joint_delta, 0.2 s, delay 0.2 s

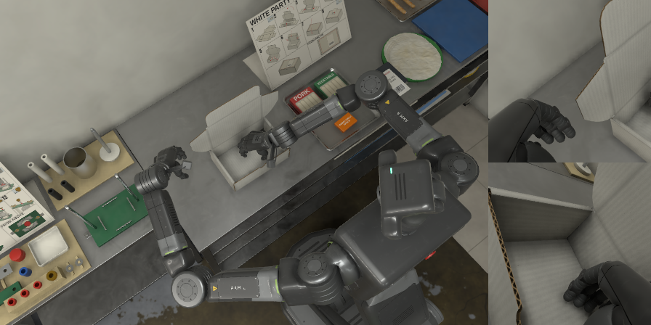R joints 87 9 -117 81 53 -36 61, 512 68 837, 1 0 -100, 79 61 1, 52, tips 14 13 124, 21 79 125, 4 80 125, -12 80 121, -27 83 109. L joints 61 55 -45 80 89 -69 -2, 551 312 1008, -12 -29 -95, -92 39 0, 53, tips 15 -14 124, 21 -80 125, 4 -84 125, -12 -89 121, -27 -83 111. Torso joints 326. Base. Camera -43 423 2261, 36 -20 -91, -58 -81 -5

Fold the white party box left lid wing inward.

R490497494494494502501501t501502501i500502500m500500500r500500500 L524481495455442522602499t500500500i500500500m500504500r499508500l500500499 B500500500
